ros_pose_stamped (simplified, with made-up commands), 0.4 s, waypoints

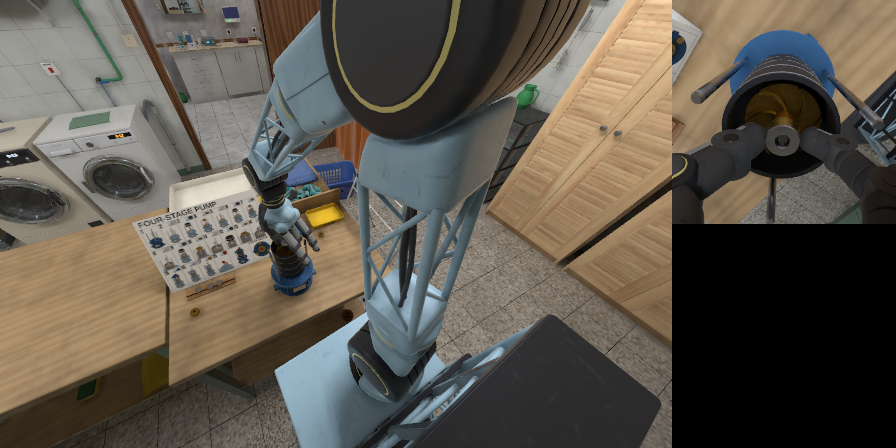R 486 72 1051, -1 0 -100, -85 -52 1, 25, tips 0 -26 176, 30 100 175, 0 22 178, -30 101 174. Base. Camera 8 163 1632, 58 -35 -73, -51 -86 0
pose: {position: {x: 0.4861, y: 0.0716, z: 1.0507}, orientation: {x: 0.873, y: -0.488, z: -0.003, w: 0.001}}
gripper: {position: 0.0247}
thumb: {thumb_x: 0.0000, thumb_y: -0.0257, thumb_z: 0.1755}
index: {index_x: 0.0303, index_y: 0.0996, index_z: 0.1748}
middle: {middle_x: 0.0000, middle_y: 0.0223, middle_z: 0.1778}
ring: {ring_x: -0.0303, ring_y: 0.1006, ring_z: 0.1745}
base: {forward: 0.0000, left: 0.0000, turn_left: 0.000}

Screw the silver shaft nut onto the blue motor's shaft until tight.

pose: {position: {x: 0.4861, y: 0.0717, z: 1.0505}, orientation: {x: 0.869, y: -0.495, z: -0.003, w: 0.001}}
gripper: {position: 0.0332}
thumb: {thumb_x: 0.0000, thumb_y: -0.0299, thumb_z: 0.1755}
index: {index_x: 0.0303, index_y: 0.1046, index_z: 0.1718}
middle: {middle_x: 0.0000, middle_y: 0.0267, middle_z: 0.1777}
ring: {ring_x: -0.0303, ring_y: 0.1057, ring_z: 0.1723}
base: {forward: 0.0002, left: 0.0000, turn_left: 0.000}
